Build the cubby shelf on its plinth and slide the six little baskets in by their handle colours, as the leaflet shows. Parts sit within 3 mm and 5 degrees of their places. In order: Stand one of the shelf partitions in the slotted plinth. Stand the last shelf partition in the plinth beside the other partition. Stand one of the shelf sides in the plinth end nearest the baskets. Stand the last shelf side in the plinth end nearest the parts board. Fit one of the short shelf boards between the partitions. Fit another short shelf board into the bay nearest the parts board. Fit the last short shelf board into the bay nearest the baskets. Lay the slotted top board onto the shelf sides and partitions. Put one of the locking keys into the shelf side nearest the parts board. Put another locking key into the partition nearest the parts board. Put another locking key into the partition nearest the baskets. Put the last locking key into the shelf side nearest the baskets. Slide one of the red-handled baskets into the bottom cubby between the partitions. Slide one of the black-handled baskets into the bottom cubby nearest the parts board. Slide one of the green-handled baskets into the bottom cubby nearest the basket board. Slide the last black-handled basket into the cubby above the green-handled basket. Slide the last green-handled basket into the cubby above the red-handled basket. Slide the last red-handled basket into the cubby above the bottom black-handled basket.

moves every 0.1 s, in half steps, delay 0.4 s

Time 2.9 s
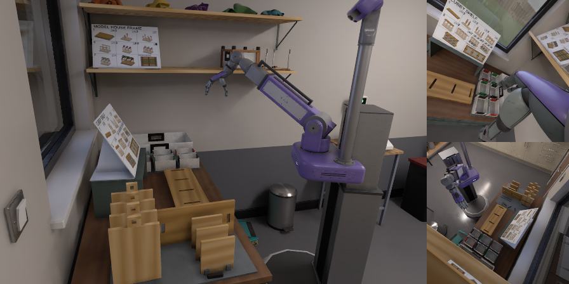C518 R507560662500600500401500511093t515490622i521603619m504605623r487605619l472601598e553524652

B538510568
B538511569
B536510566
B532509558
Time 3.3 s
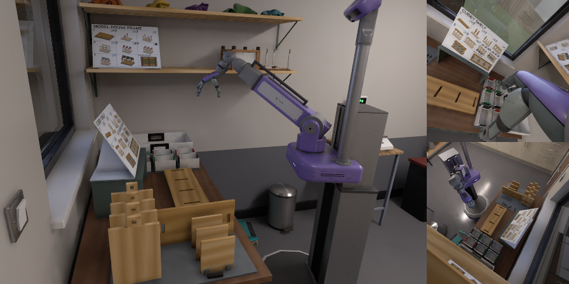C518 R492560645500600500400500500093t515490622i521603619m504605623r487605619l472601598e542524642

B525507546
B517504530
B507502513
hold
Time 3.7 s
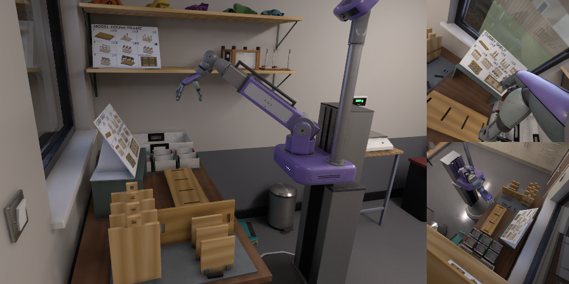C518 R469560610500600500402500480093t515490622i521603619m504605623r487605619l472601598e519524617

hold
hold
hold
hold
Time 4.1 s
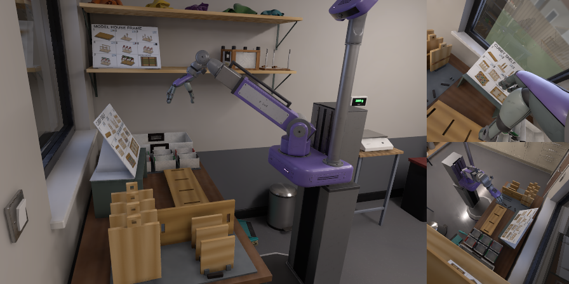C518 R463560596500600500404500473093t515490622i521603619m504605623r487605619l472601598e510524603

hold
R496508474501492502500t500502500i500499501m500498500r500498500l500499501
R492518444503482505500t500505500i500496501m500495500r500495500l500497502
R487526414502474507500t500508500i500493502m500492500r500492500l500494503
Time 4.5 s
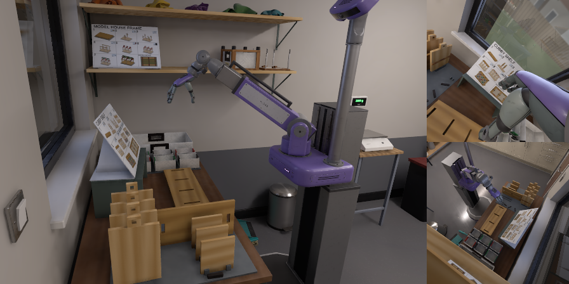C518 R463560596500600500404500473093t515490622i521603619m504605623r487605619l472601598e510524604

R484528403502468509500t500510500i500491503m500490500r500490500l500493504
R484532395503466511500t500511500m500489500r500490500l501492504
R484534395503466511500t500511500i500494502m500489500r500490500l501493503
R484532395502466509500t500511500i500493501m500489500r500489500l501493503
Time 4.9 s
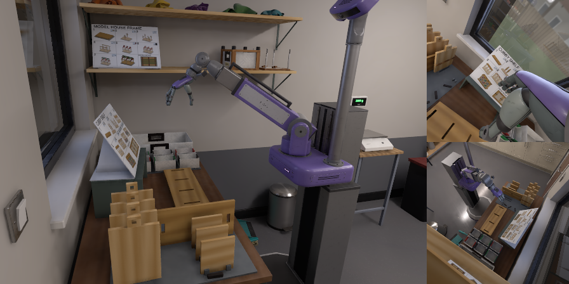C518 R462563589498600502406499465092t515494622i521601620m504602623r488602620l472599600e509526600

R482534392502466509500t500509500i500491501m500489500r500489500l500492503
R482534392502466509500t500506500i500489501m500489500r500489500l500491503
R484532395504466509500t500505500i500489500m500489500r500489500l500490502
R482532392504466509500t500505500i500490500m500495500r500495500l500489502
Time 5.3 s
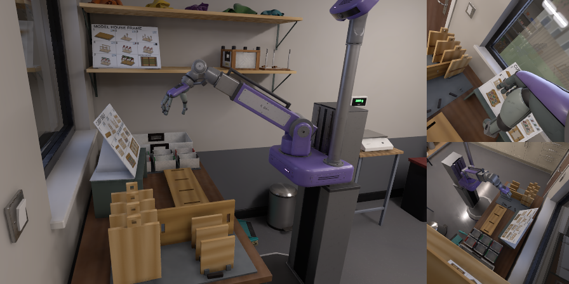C518 R458570568491600503417494444068t515507622i521592622m504588623r488589620l472590604e507532587

R482532394502466509500t500506500i500493500m500495500r500495500l500496501
R481534396502466509500t500507500i500495500m500496500r500496500l500497500
R483534397502466509500t500503500m500499500l500498500
R483534397504466509500t501507498i500491499m500496499
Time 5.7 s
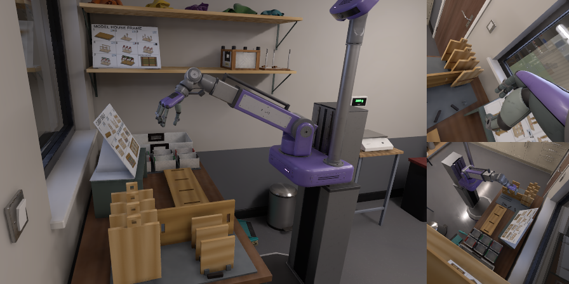C518 R455577545484599503433492426046t515515622i521578623m504574623r488575620l472578607e502538572

R483534397504466509500t500501500i500498500m500499500
R483534397502466509500t500501500i500499500
R482534394502466507500t500511497i500495499m500497499
R482534394504466507500t500502500i500501500m500501500
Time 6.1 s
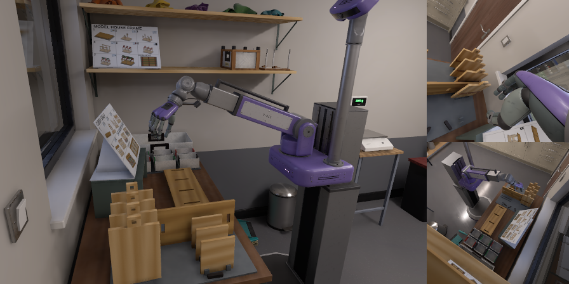C518 R451584523478598501453491412035t515522622i521572623m504571623r488571620l472573608e495545557

R481536396504466509500m500501500
R483536399504466509500
R483536397504466507500
R481536398504466507500
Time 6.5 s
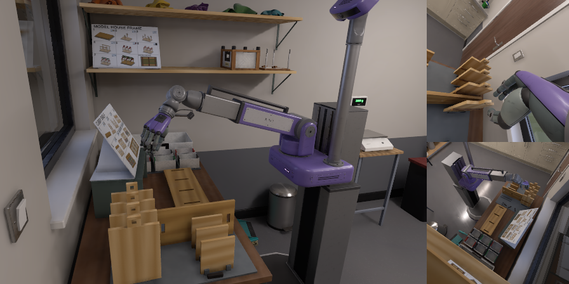C518 R447591502473596499476492403023t516529621i521566623m504568622r488570620l472572608e488550541

R481536398504466507500
R482538402504466509500
R485540405504468507500
R488538427503474505500
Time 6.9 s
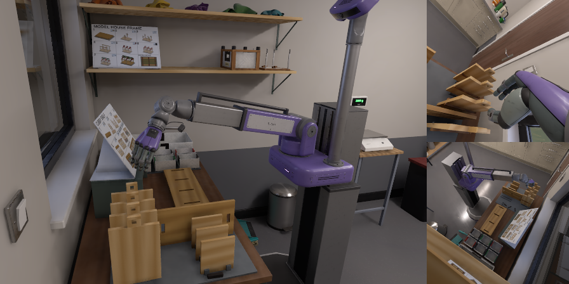C518 R443599480468595496500495400029t515526622i521570623m504570623r488570620l472572608e479556524

R492534452501482504500
R497520481
hold
hold
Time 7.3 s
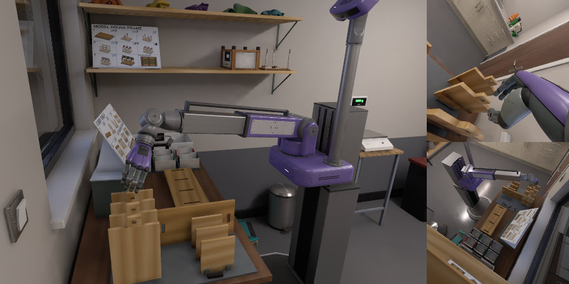C518 R440608459465593492523500403029t515526622i521570623m504570623r488570620l472572608e470562505

hold
R501496502
hold
hold
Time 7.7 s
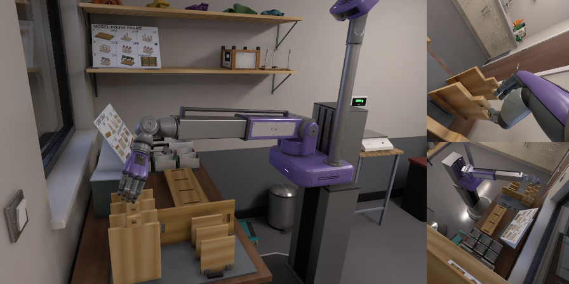C518 R439612455464593490528500404029t515526622i521570623m504570623r488570620l472572608e467567499

R503494505
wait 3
R501524502
R501554502
R501576502
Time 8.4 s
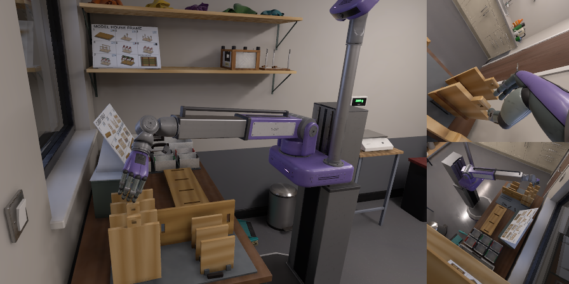C518 R439612455464593490528500404029t515526622i521570623m504570623r488570620l472572608e467566499

R503580505t500501500i500498500m500499500r500497500l500497500
R503572505t500504500i500495500m500496500r500494500l500494500
R501556504i500495500r500494500l500494500
R501532502t500504500i500494499m500496500r500494500l500494500
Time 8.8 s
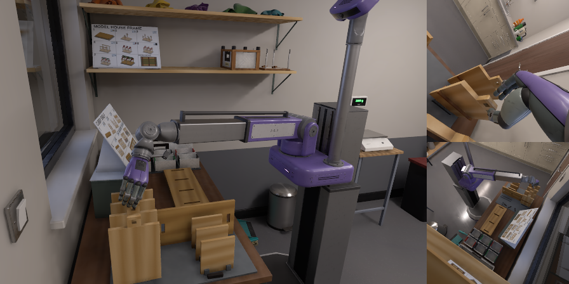C518 R439619455464593490528500404029t515526622i521570623m504570623r488570620l472572608e467571499

Rt500504500i500494499m500496500r500494500l501495500
Rt499504500m500496500r500494500l501495500
Rt499504500i500498500m500496500r500494500l500496500
Rt500504500m500496500r500494500l500495500
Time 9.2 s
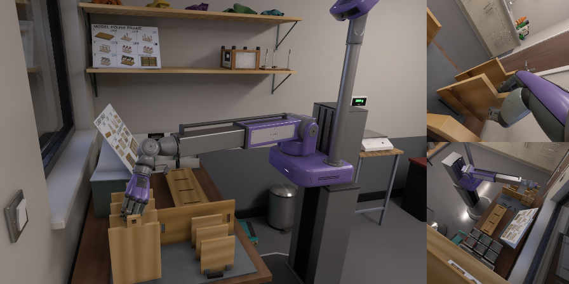C518 R439633455464593490528500404022t516529622i521565623m504566623r488565620l472567608e467584500

Rt500502500i500499500m500496500r500498499l500495500
Rt500499500i500497499m500496500l500495499
Ri500495499m500496500l500495499
Ri500497499m500495500
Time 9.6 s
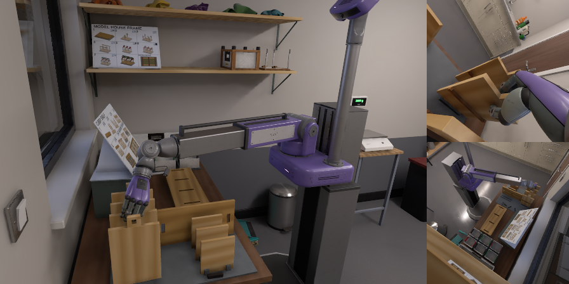C518 R439634455464593490528500404013t515533622i521560622m504562623r488558620l472561608e467586500

Ri500501500m500495500l500500501
Rt501507498i500501500m500500499
Rt502516495i500496499m500498498
Rt503524491i499491497m500496497r500498499
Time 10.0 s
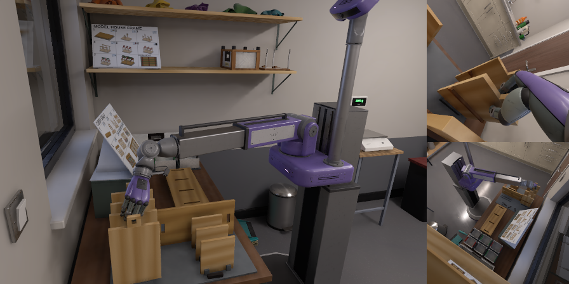C518 R439634455464593490528500404010t515532622i521557622m504557623r488557619l472554607e467585500

Rt502523491i499489497m500492497
Ri499489496m501491496r501497499l501498500
R501484502
R501462502
